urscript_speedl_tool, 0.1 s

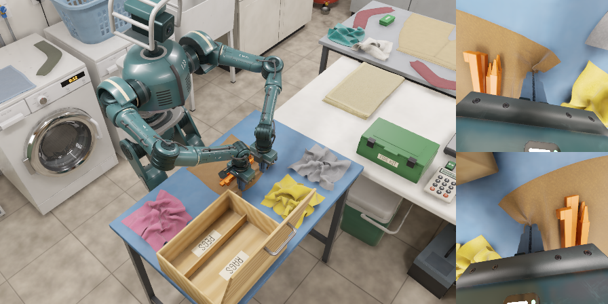R 10 1270 1038, 1 100 0, -73 1 68, 2. L 102 1270 1132, 0 100 -2, 75 -1 -67, 2. Base. Camera 2084, -3 72 70, 100 4 0

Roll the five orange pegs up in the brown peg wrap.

speedl(in_tool([0.001, 0.012, -0.040, 0.00, 0.00, 0.00]), a=5) # right
rq_move(254) # right
speedl(in_tool([0.004, -0.020, -0.036, 0.00, 0.00, 0.00]), a=5) # left
rq_move(255) # left
set_base([0.000, 0.000, 0.00])
